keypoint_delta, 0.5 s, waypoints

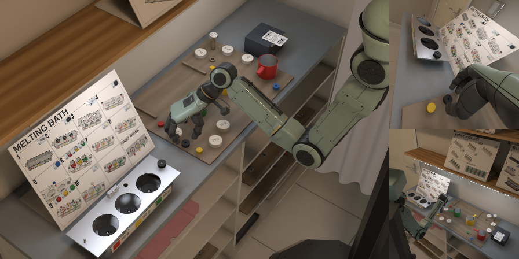R -30 1367 1271, 1 100 0, -99 0 -14, 38, tips 19 28 148, 31 84 150, 8 85 150, -14 48 80. Base. Camera 1422, 0 72 69, 100 0 0

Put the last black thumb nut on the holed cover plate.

R500527500495501499504501500t500501500i500498500m500498500r500500500 B500500500
